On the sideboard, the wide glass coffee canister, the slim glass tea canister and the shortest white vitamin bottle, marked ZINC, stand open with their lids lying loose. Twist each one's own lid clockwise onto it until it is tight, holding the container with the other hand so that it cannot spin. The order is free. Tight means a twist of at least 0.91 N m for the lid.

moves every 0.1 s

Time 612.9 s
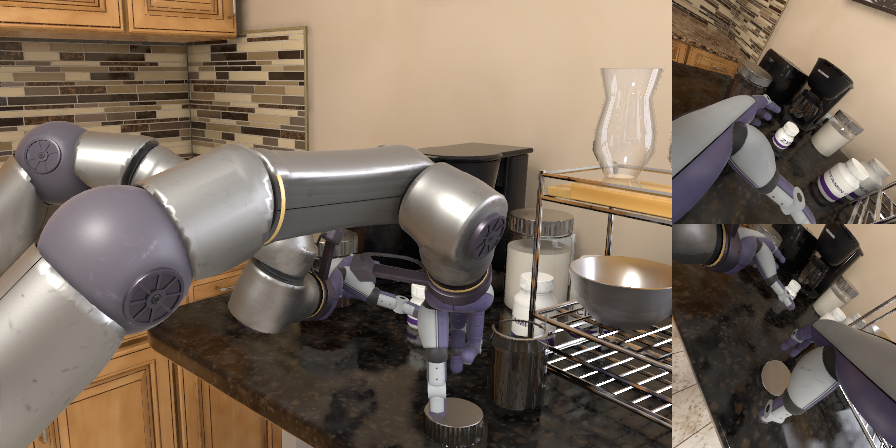C513 R534586418500600500525500597094t517497637i528608638m505607638r489530588 L525576468590535527529500404105t516530625i530367626m506367627r481367623

R511525508t500503500i500498500 Li499513509m500513509r501511508
R506522504t500501500m500499500 Lt500495503i499512508m500512508r501511507
R502517501t500505500i500496500m500495500 Lt500497502i499511506m500512505r501511506
R500512500 Lt500497502i499513504m500513503r501512503
R500506500t500504500i500496500m500495500 Lt500497502i499512502m500512501r501511501
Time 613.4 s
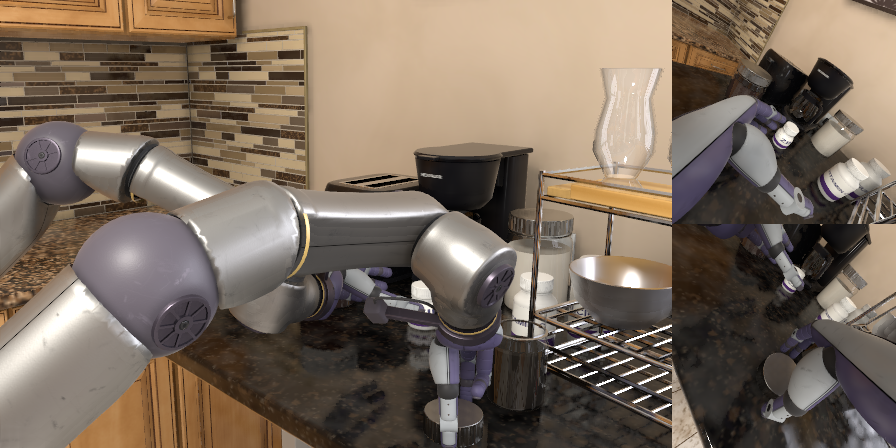C513 R537596420500600501526499597085t517502637i527603638m505603638r489530588 L525577468590535527529500404105t516520631i528385637m505385637r482384633

R500502500t500504500i500496500m500495500 Lt500493503i499506500m500505500r501506500
Rt500504500i500496500m500495500 Lt500488505i500503500m500503500r500504500
Rt500504500i500496500m500495500 Lt500488504
Rt500504500i500496500m500495500 Lt500490502r500502500
Rt500504500i500496500m500495500 Lt500496501i500504500m500503500
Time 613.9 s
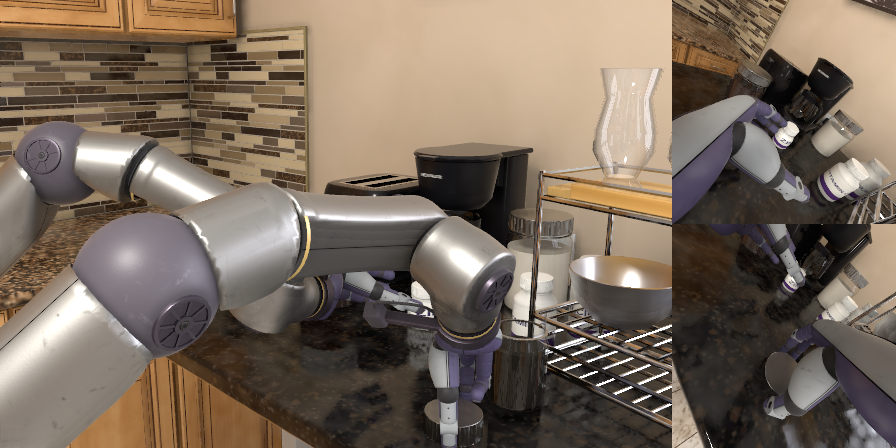C513 R537597420501600501526499597071t517508637i527597638m506595638r489530588 L525577468590535527529500404095t516506637i527394638m505394638r483393633

Rt500504500i500496500m500495500 Lt500502500i500501500m500501500
Rt500504500i500496500m500495500 Lt500499500
Rt500504500i500496500m500495500 Lt500487502i500504501m500503500
Rt500499500i500496500m500500499 Lt501478502i499510501m500505500
R500497500i500496500m500501500 Lt500502499i500498500m500499500
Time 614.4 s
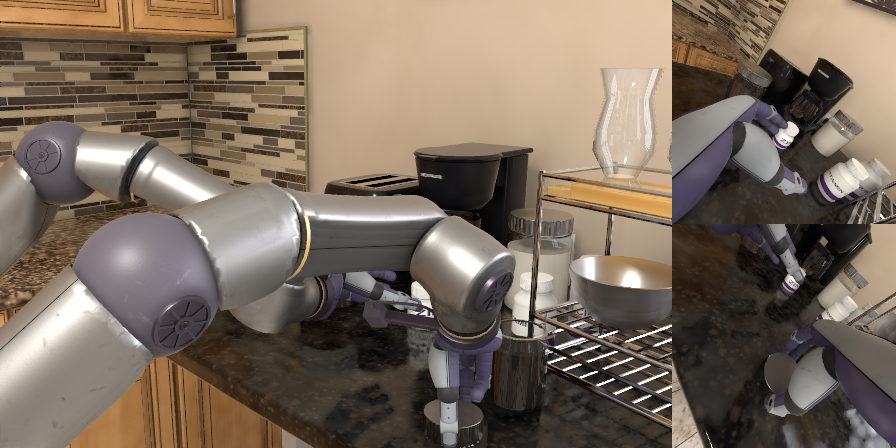C513 R537597420501600501526499597064t517511637i526591638m506591638r489530588 L525577468590535527529500404084t516498639i527398639m506397638r483394633

R500492500t499500500i500500499m500499500 Lt500509498
R500484497t500512499i500496499m500493499r500500498 Li501493499
R501477493t501524497i499491499m500488497r500498495 Lt500504499
R502474484500498500500t503532495i499485499m500484496 L503501494
R503473474500497500500m500484496r500499495 L506501486
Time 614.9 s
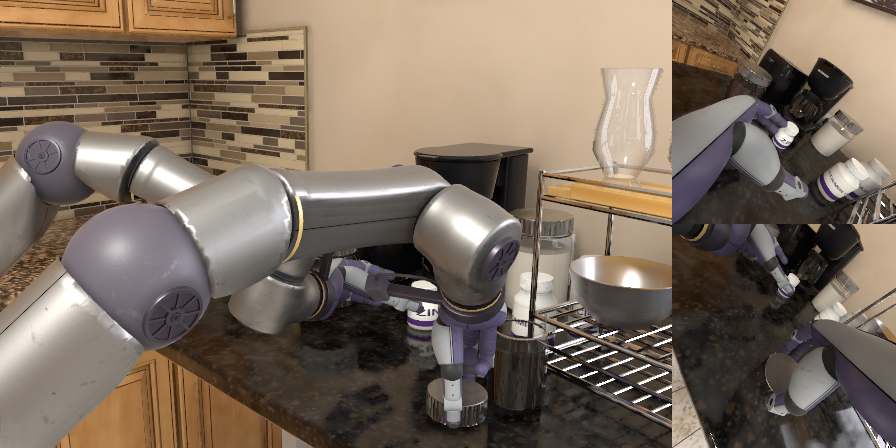C513 R537589418501600501526499597061t517512637i526590637m506590638r489529585 L525577468590535527529500404091t516503637i527395638m505395638r483394633

R505473463500497500500t502532494i499483498m500482496r500499495 L512501474
R505473457499496500500r500499495 L517502464
R505474455499495501500r500499495 L521503455500500499500
R505473455500495501500r500499495 L521503452
R506474454500496501500r500499495 L521503452
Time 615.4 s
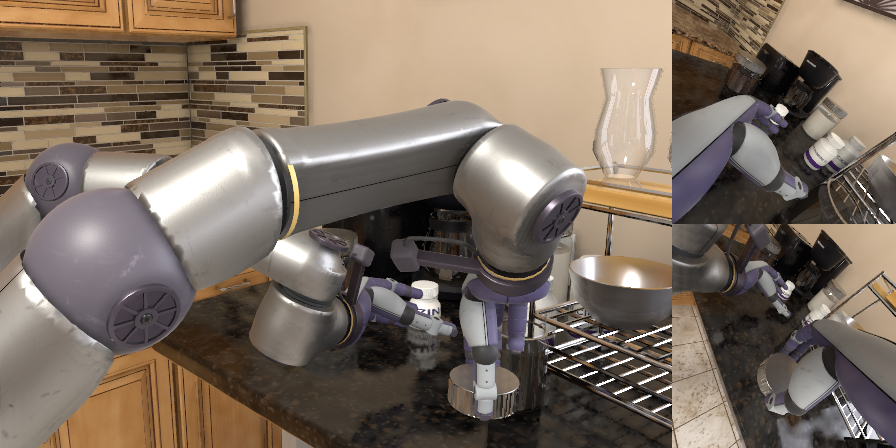C513 R540575397501600501518499598060t517513637i526589638m506589638r489528577 L534578450590534527529500404091t516503637i527395638m505395638r483394633

R505474455499496500500r500500495 L520502457
R505475456499496500500 L516502465500500500500
R505476459500496501500 L511501477
R504482468500497501500 L506501488
R502489479499498500500
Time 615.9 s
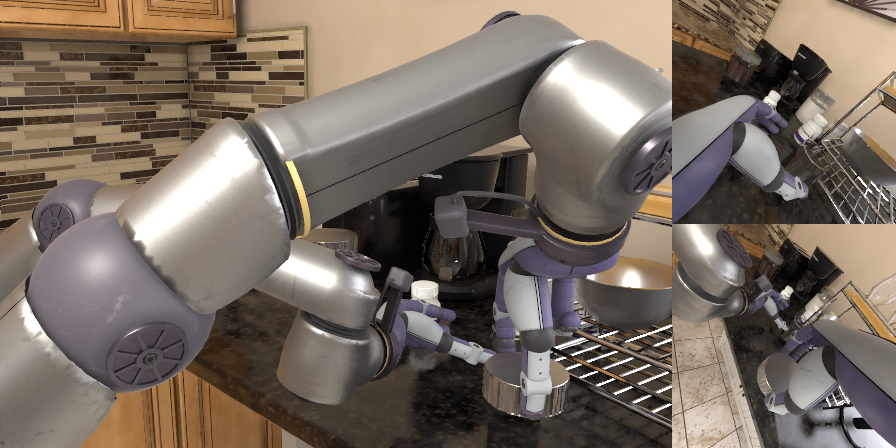C513 R543560372501600501510499599060t517513637i526589638m506589638r489528571 L542579432590534528530500404091t516503637i527395638m506395638r483394633

R500495490
R500499497499499501500
R500500500
hold
hold
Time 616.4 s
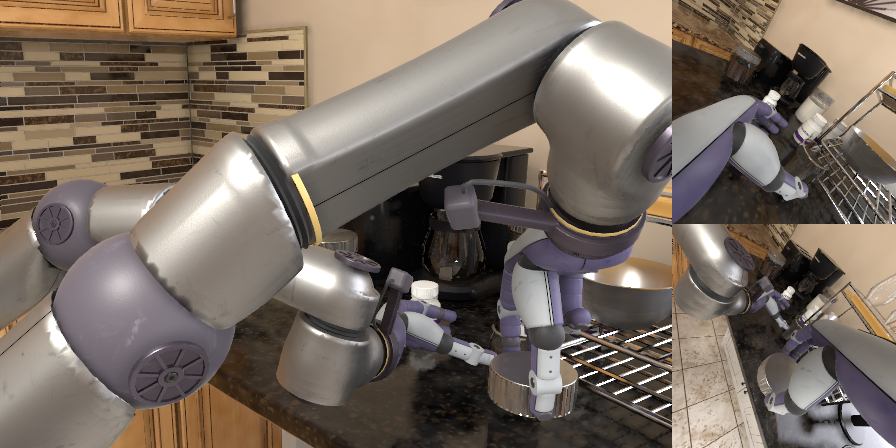C513 R543559370500600500509500600060t517513637i526589638m506589638r489528571 L542579431590534527529500404091t516503637i527395638m506395638r483394633

L505504501
L511508503
L518513505
L522515507
L523514507
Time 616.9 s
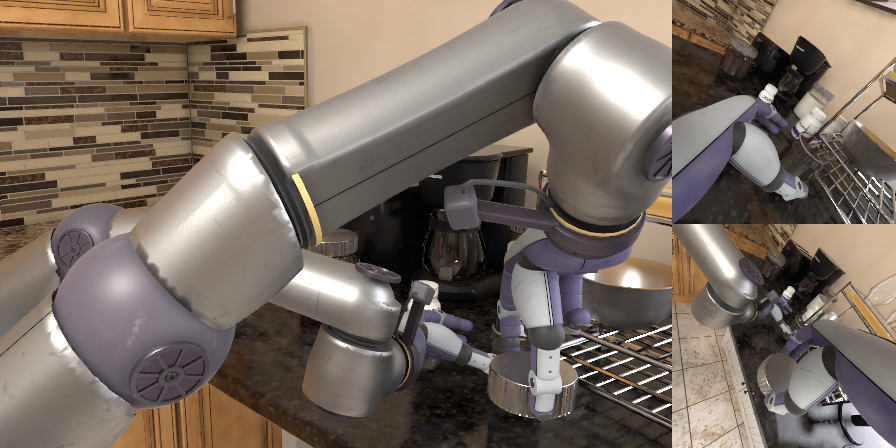C513 R543559370500600500509500600060t517513637i526589638m506589638r489528571 L549584433590534528529500404091t516503637i527395638m506395638r483394633

L521510507
L519508506
L518508506t500498500i500502500m500502500r500504500
L514506504t500496500i500504500m500505500r501506500
L509503503t500496500i500504500r501506500
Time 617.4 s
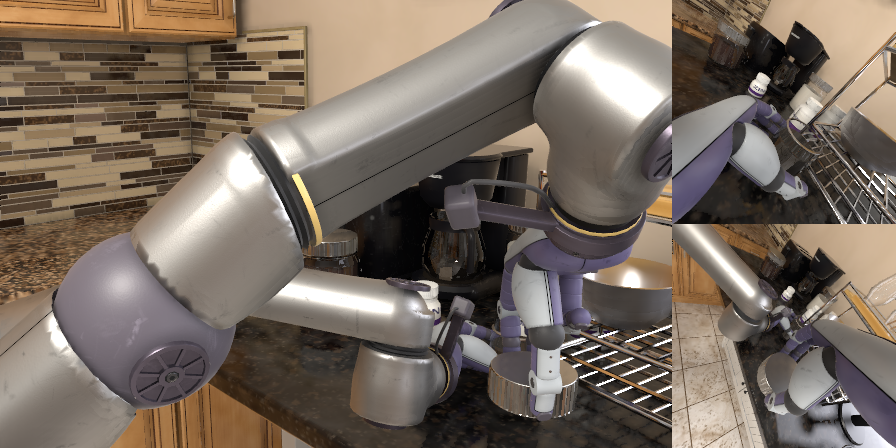C513 R543559370500600500509500600060t517513637i526589638m506589638r489528571 L559588436590534527529500404087t517501637i527397638m506397638r484397633

L505501502t500496500i500504500m500505500r501506500
Lt500496500i500504500m500505500r501506500
Lt500496500i500504500m500505500r501506500
Lt500496500i500504500m500505500r500505500
Lt500496500i500504500m500505500r500505500
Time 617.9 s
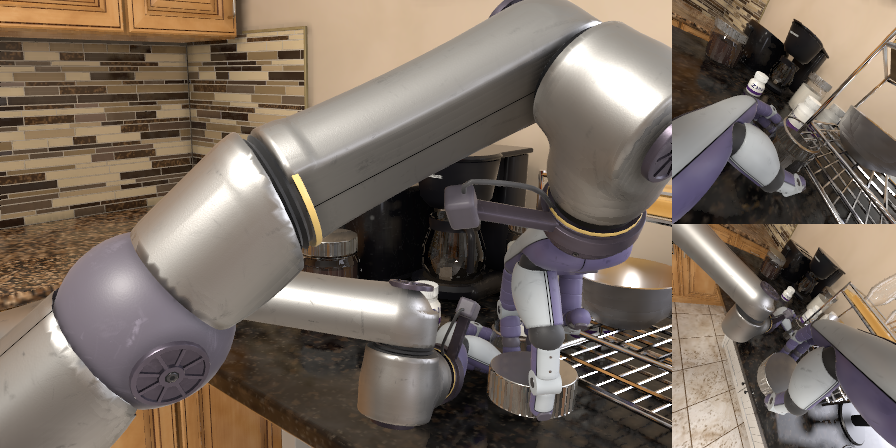C513 R543559370500600500509500600060t517513637i526589638m505589638r489528571 L560588437590534527529500404074t517495637i527403638m506404638r484406634

Lt500496500i500504500m500500499r500505500
Lt500496500i500504500m500499500r500500501
Lt500496500i500505500r500499500
Lt500496500i500499500r500499500
Lt500501500i500501500
Rt500532494i499484498r500500499 Lt500490500i499507500m500504500r500502500
Lt501478498i499515499m500508499r500503500
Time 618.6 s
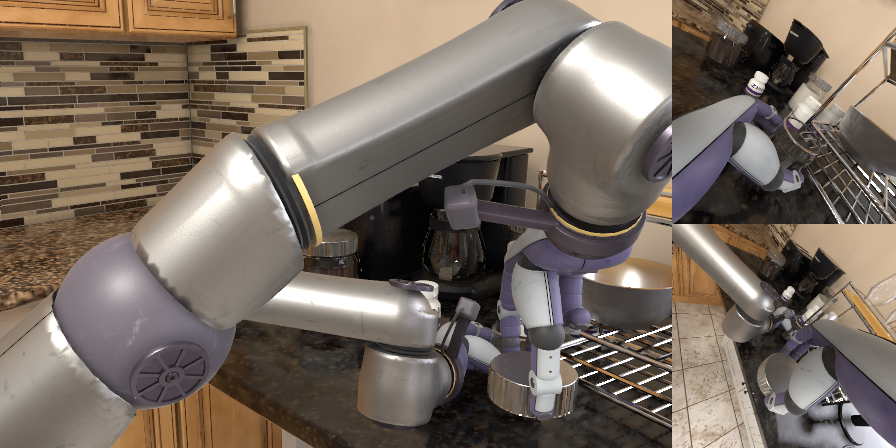C513 R543559370500600500509500600060t516513637i526589638m506589638r489528571 L560588437590534527529500404066t517488637i526406638m506405638r484407634

L500497499t502469495i499519498m500510498r500505500
L500494499t502471495
L496489498t502469494i498520498m500511498r500505499
L490484497500502499500t504469494i499519498
L484486493500508499500
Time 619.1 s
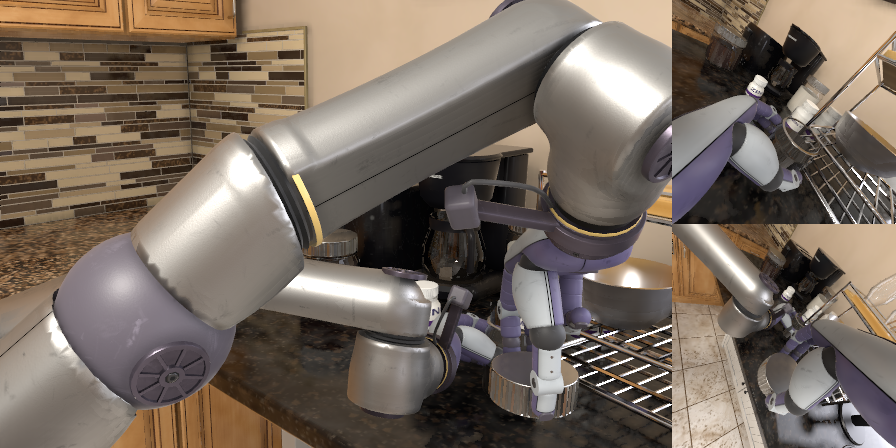C513 R543559370500600500509500600060t516513637i526589638m505589638r489528571 L558584436591533525526500404064t515487637i526408638m506406638r485408633

L478491491501513500500
L475496491501516500500
L475498491500518500500
Rt503532494i499484498 L475499491500519501500
L474499491500519501500
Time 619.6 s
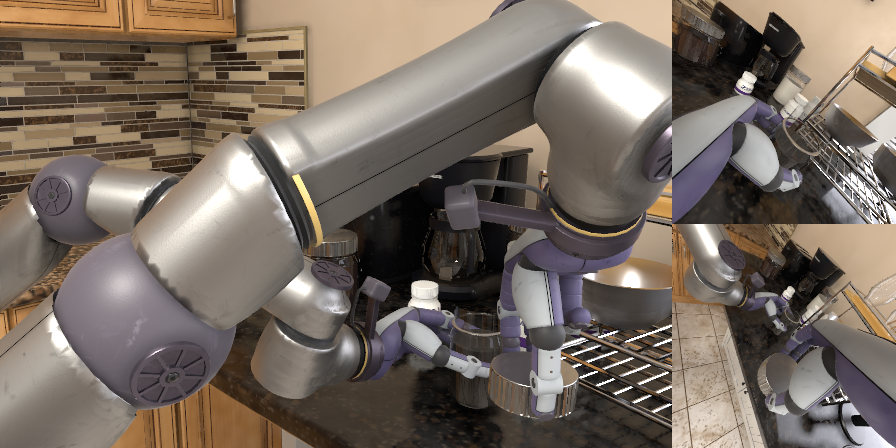C513 R543559370500600500509500600060t516513637i526589638m505589638r489528571 L545583429594533495494500400064t515487637i526408638m506406638r485408633

R499500505 L474500491500519501500
R496500511 L475499491500519501500
R493500521 L476499491500519500500t505469494r500505500
R490500528 L476499491500519500500
R488502534 L476500491500518500500
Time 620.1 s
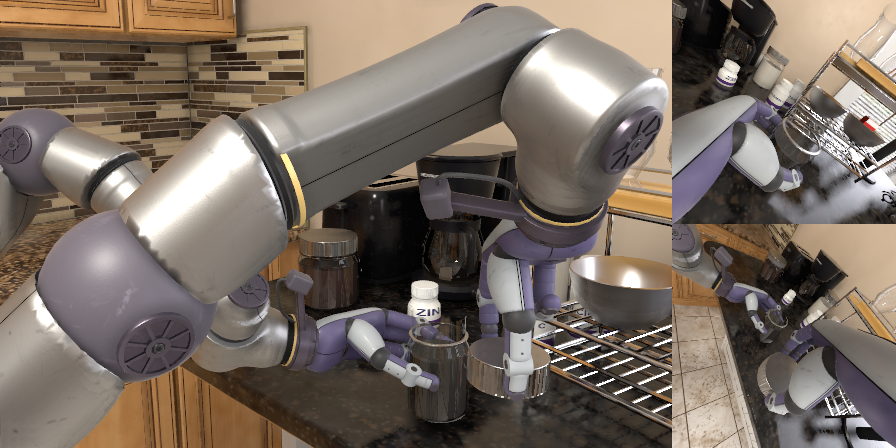C513 R539559380500600500509500600060t517513637i526589638m505589638r489528571 L531583423586534462460500408064t516488637i526408638m506406638r485408634

R487501536 L477499491501517500500
R487501539 L479503491501515500500
R487501538501500499500 L481505492500510500500
R487501538 L487508494500505500500
R486501538 L493509497500502500500
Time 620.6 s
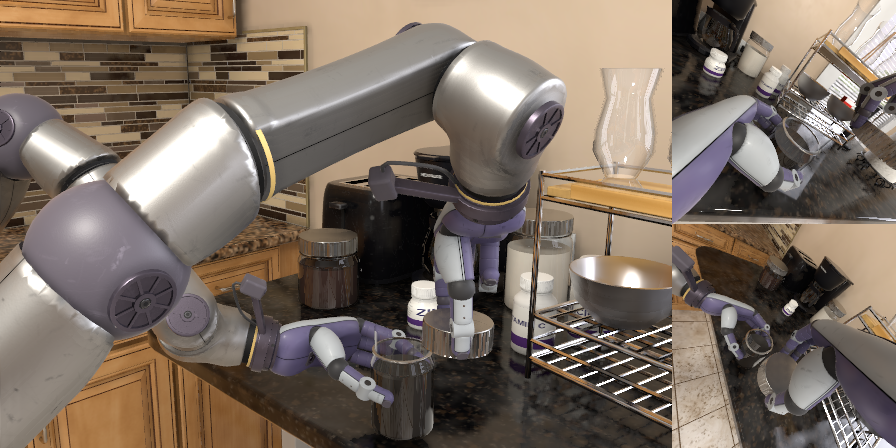C513 R532560400501600500509500600060t517513637i526589638m506589638r489528571 L521586418577534446443500418064t516488637i526408638m505406638r485408634

R487501539 L498509499
R487500538 L500506500
R488501536
R489501531
R492501523
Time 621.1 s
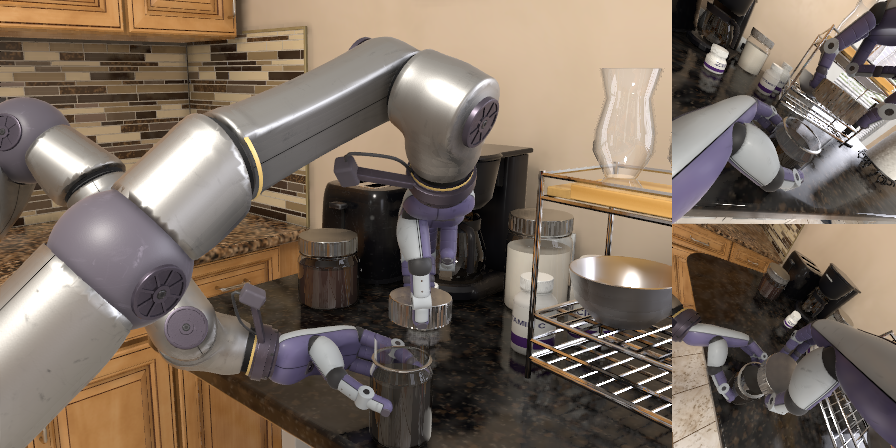C513 R525560419501600500509500600060t517513637i526589638m506589638r489528571 L521588418577534446443500418064t518488637i526407638m506407638r485409634

R495501515
R498500507
R499500503
hold
R500500500
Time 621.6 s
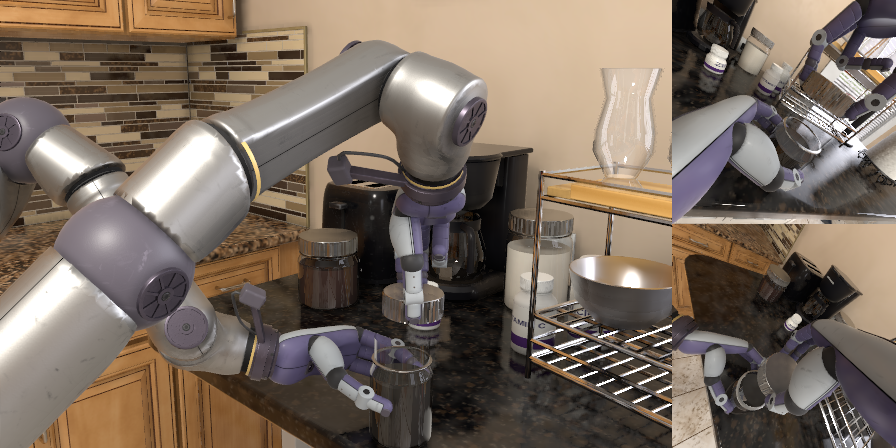C513 R525561422501600500509500600060t517513637i526589638m505589638r489528571 L521588418577534446443500418064t518488637i526407638m506407638r485409634

R500500499
R498502497
R495506495
R493510494
R493512493
